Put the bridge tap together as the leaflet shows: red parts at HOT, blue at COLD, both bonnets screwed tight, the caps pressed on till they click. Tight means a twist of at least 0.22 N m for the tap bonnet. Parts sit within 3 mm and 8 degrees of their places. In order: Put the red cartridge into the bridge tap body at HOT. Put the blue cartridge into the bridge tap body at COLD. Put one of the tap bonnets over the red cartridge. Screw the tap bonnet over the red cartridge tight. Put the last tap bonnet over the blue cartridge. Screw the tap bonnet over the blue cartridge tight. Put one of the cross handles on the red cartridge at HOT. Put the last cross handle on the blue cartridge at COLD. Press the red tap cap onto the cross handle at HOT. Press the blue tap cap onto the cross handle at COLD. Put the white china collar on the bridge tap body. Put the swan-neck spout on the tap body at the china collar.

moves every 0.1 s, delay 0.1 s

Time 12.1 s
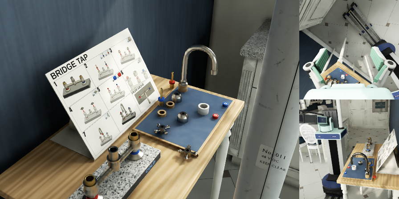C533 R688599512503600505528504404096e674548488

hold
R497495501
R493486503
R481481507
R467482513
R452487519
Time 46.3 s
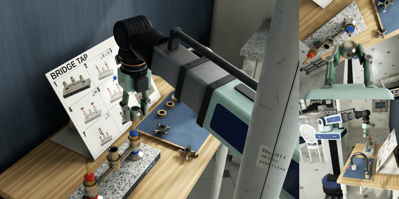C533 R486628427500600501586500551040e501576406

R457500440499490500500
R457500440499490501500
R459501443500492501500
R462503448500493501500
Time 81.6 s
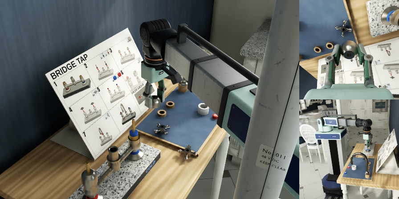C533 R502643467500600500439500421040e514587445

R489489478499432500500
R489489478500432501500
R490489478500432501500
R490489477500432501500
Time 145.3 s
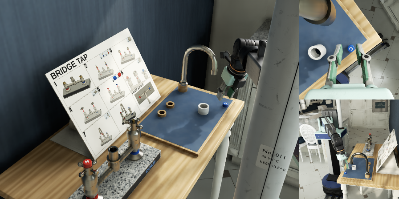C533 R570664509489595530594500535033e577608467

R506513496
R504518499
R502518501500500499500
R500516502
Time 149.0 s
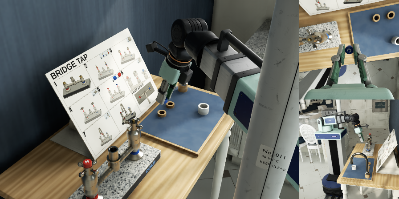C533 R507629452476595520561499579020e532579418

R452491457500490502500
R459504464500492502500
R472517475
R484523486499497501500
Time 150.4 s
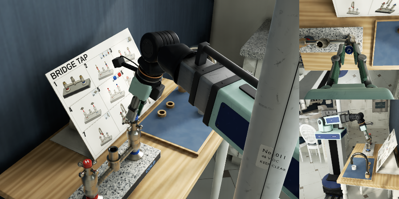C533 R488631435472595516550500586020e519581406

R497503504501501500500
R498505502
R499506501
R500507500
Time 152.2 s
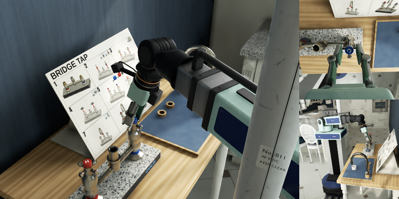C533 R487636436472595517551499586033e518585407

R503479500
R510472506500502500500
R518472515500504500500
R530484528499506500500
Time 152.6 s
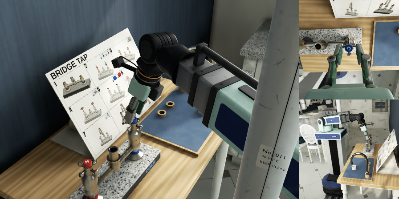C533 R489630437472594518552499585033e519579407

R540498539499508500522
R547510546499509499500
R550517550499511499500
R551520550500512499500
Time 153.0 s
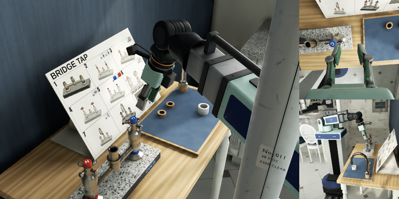C533 R498628446473595518558500582051e526578415

R551521551500513499500
R551521551500513499500
R552521551500514499500
R552522550500514499500
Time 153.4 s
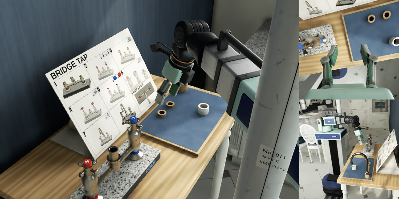C533 R515635464477595521569501573055e539584431

R552522550500514499500
R551522550500513499500
R551522551500512499500
R550524550500512500500
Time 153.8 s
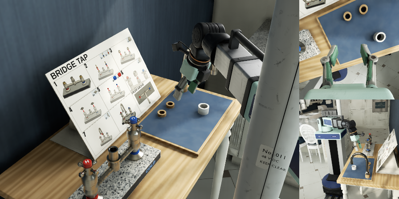C533 R529641477480595524577500563055e547588440

R548527547500511500500
R541532541501510500500
R532536532501508499500
R520536521
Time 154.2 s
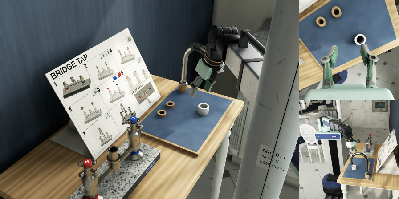C533 R544649492483595525584501554055e558595453

R511533512
R504523505
hold
R500505501500500500500
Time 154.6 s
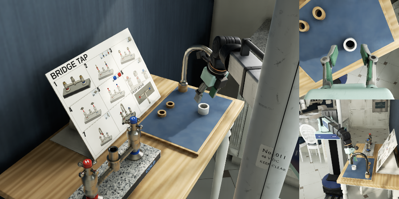C533 R549660498485595527587500550055e561604458

hold
hold
R500500500
R500501499
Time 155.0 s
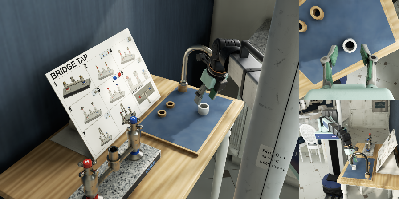C533 R549660498485595527587500550055e561605458

R502506498
R503512498
R502520499
R500524501
R499524502
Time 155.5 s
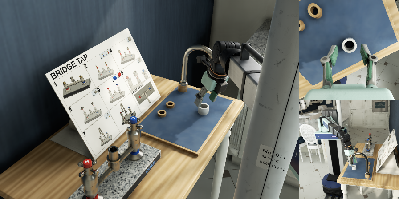C533 R549664497485595527587500550055e562609458

R499520502
R499514501
R499508501
hold
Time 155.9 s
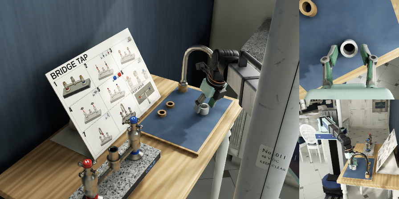C533 R549670498485595527587500550055e561613458

hold
hold
R500500500500500500460
R500500500500500500460
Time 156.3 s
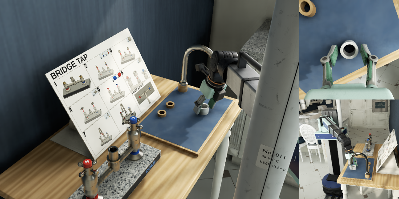C533 R549671498485595527587500550055e561614458

R500500500500500500460
R500500500500500500460
R500500500500500500490
R500500500500500500490
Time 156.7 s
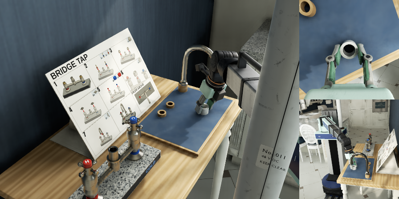C533 R549671498485595527587500550039e561614458

R500494500500500500490
R500483500
R499468499500499500500
R497455497500498500500
R491446489500495500500
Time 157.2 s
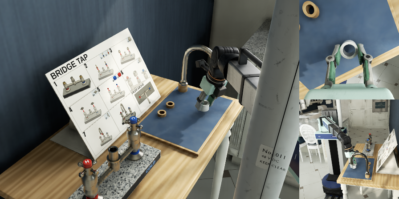C533 R549663498485595527586500551039e561607458

R482443479499493500500
R472447467499491500500
R463457457499490500500
R457466451499489499500
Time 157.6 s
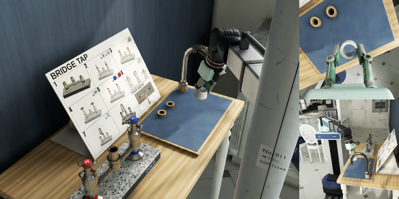C533 R543649492483595525583500556039e558596454

R454473447499489500500
R452477445499488500500
R452479444499487500500
R451480443500487500500
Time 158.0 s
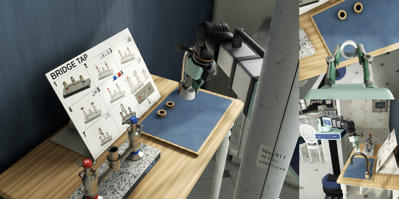C533 R530640476481596522575500566039e549588441

R451480443500487500500
R451480443500486500500
R451480443499486501500
R451480444499486501500
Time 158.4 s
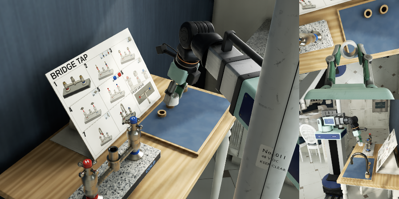C533 R515634458479596520565499576039e538583426

R451480443499486501500
R451480444500487501500
R451480443500487501500
R451480444500487501500
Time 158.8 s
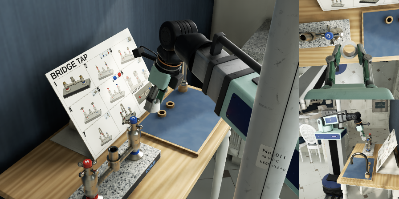C533 R498627439475596516553500585039e525577409

R451481443500488501500
R452489444500489501500
R454502446500489501500
R461520455500490501500
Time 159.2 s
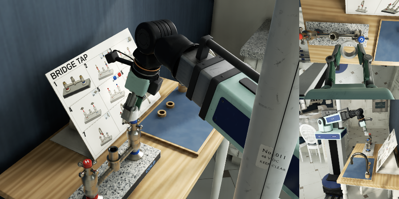C533 R483623422473595513542499591039e515574396

R473536469500492501500
R485543482499494501500
R493542492
R497532497
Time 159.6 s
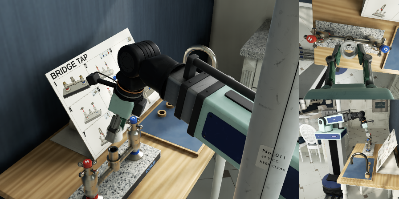C533 R477634414472595511535500594039e510583390

R499519499
hold
R501503500
hold
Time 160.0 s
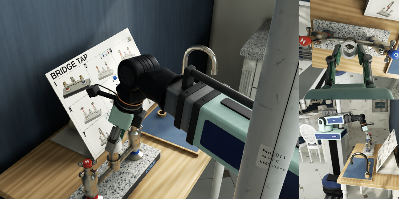C533 R476639413471595510534500594039e510587390

hold
R500500500
R499500500
R498500502
R497500503501501501500
R496501504
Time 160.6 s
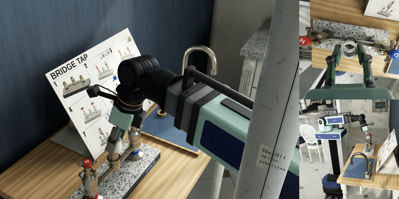C533 R476639413471595510534500594039e510587390

R497502503
R498504502
R499506501
R500507501
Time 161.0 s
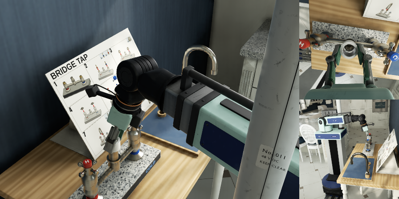C533 R475640414471595511535500594039e510588391

R500507500
R500507500
R500508500
R500508500
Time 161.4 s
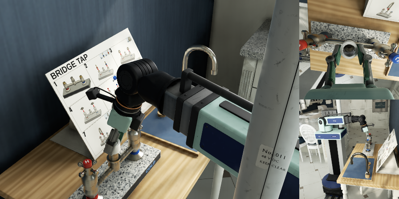C533 R475642415470595511535500594039e510590391

R500508500
R500508500
R500508500
R500508500
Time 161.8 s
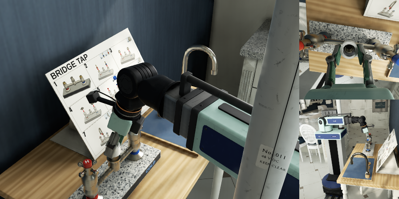C533 R475644415470595511535500594039e510591391

R500508500
R500508500
R500508500
R500508500
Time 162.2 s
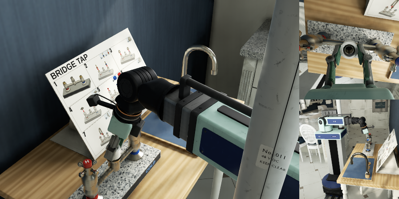C533 R475647415470595511535500594039e510593391

R500506500
R500504500
hold
hold
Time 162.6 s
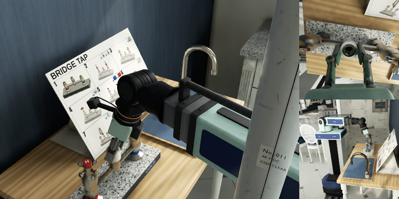C533 R475648415470595511535500594039e510595391

R500500500
hold
hold
hold
R500500500500500500517
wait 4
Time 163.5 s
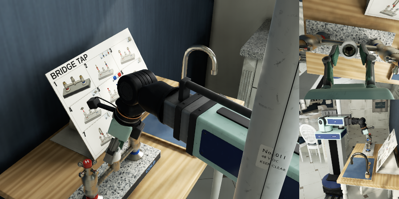C533 R475648415470595511535500594056e510595391

R501492500
R502483499
R504468500503494498500
R506457502506484496500
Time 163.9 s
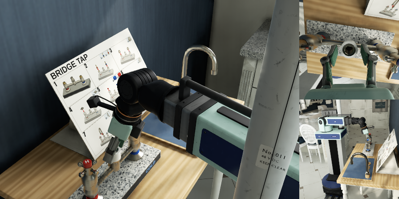C533 R475645415470595512535500594056e510592390

R516455512511472493500
R529462523514462491500
R540474533516456489500
R546486538517452488500
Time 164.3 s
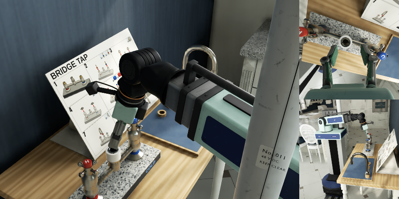C533 R481633418473595514507488599056e514581393

R547493539517451487500
R546498538516450486500
R544499536516450485500
R543500535516450484500
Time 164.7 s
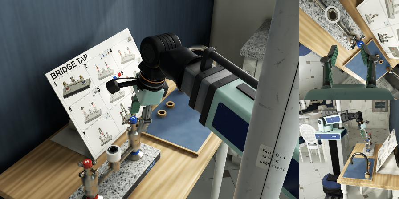C533 R495630430477596518456473586056e523580401

R541500534515450484500
R540500533514450483490
R539500533513450483500
R539500532513450482500
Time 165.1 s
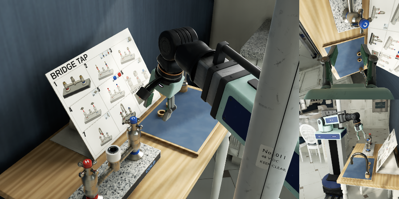C533 R507630441482596523416473547056e530580407

R538500532512450482500
R537500532512450481500
R534500534511450480500
R531500536511450480500
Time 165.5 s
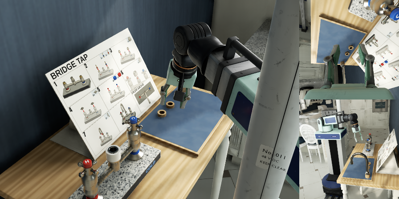C533 R518630450487595527401488494046e537580414

R527500539510451479500
R524500541509451479500
R519500543508451478500
R515500545508451478500
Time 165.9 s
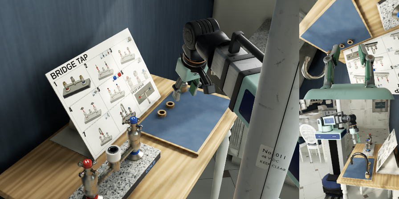C533 R527630462492595532417511446046e541580423

R510500547507451477500
R506500548507451476500
R503500549506451476500
R501500550505452475500
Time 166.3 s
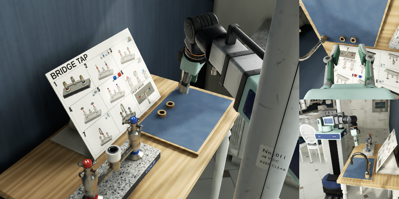C533 R530630475496593535453530417046e540580431

R500500550504452475500
R500500552504452474500
R500499553503452474500
R500499554503453474500
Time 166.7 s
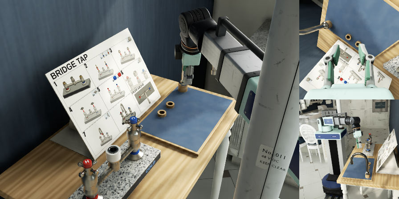C533 R530630492502592540515539409046e536581447

R500499557502453473500
R500500559502453473500
R501502563501454472500
R501505565500455472500
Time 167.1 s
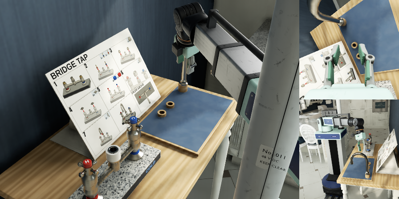C533 R530630507506590544560532427046e534582458

R501512561500459474500
R501520554500464477500
R501526539500474483500
R501528525
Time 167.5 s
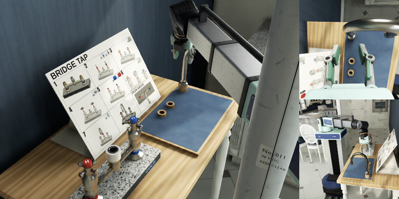C533 R530634528511587548594508466046e531587478

R501523512500493495500
R500514505
hold
hold
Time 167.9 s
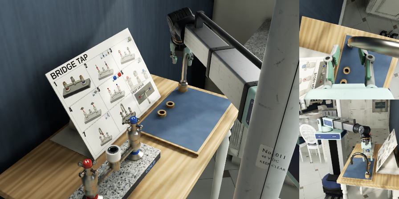C533 R530640532512586549597501475046e531592480

hold
R500500500
hold
R504504502500501500500
R507509504500502501500
R509517508
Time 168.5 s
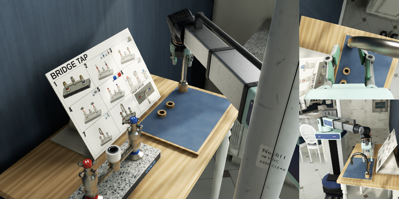C533 R530641532512586549597501475046e531592480

R508522511
R506523512500501500500
R504520511
R502515508
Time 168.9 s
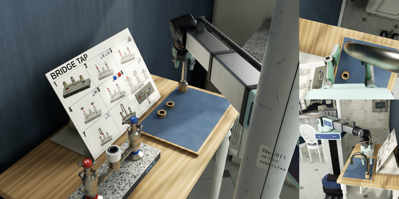C533 R533647535512586549596502473046e533599484

R501508505
hold
hold
R500501500500500500460
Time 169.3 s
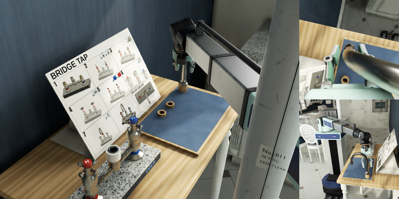C533 R533650537512586549596502472046e533600485

R500501500500500500460
R500500500500500500460
R500500500
R500500500500500500468
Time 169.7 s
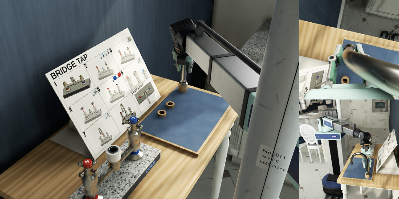C533 R533650537512586549596502472021e533601485

hold
R500499500
R500493500
R500485500
R500472500
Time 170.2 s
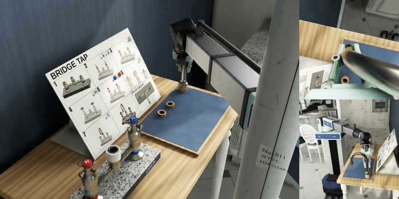C533 R533649537512586549596502472019e533600485

R500462500
R499454499
R499451498
R495447490
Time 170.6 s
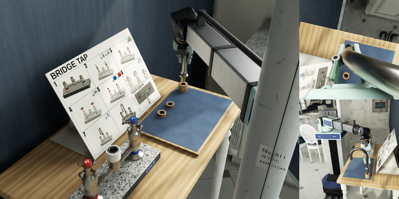C533 R533639537512586549596502473019e533592485

R490446479
R483452463
R477461449
R472473440
